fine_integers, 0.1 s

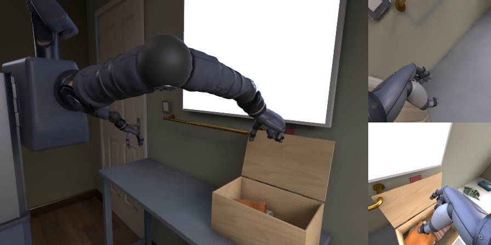R 500 -590 344, 41 26 -87, 53 -85 0, 55, tips 15 -2 125, 15 93 126, 6 43 74, -10 40 66, -22 39 60. L 580 241 149, 6 -2 -100, -92 39 -6, 52, tips 14 -14 124, 21 -80 126, 4 -80 126, -12 -81 121, -28 -83 109. Camera -224 -815 506, 77 62 -15, 63 -77 1
50035,-58974,34383,-27970,-8075,-7270,5489,1520,-162,12509,1483,9312,12587,628,4341,7387,-962,4010,6606,-2153,3879,5965,58043,24063,14949,-17102,25906,-803,5154,1445,-1365,12435,2102,-8000,12553,380,-8038,12570,-1250,-8058,12144,-2789,-8269,10928

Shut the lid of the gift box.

50742,-59416,35414,-28235,-6572,-8227,4811,1520,538,12609,1483,8612,12687,628,4341,7187,-962,4010,6406,-2053,3979,5765,58043,24074,14946,-17102,25907,-805,5190,1459,-1390,12434,2098,-8021,12554,384,-8012,12569,-1247,-8078,12146,-2781,-8283,10926
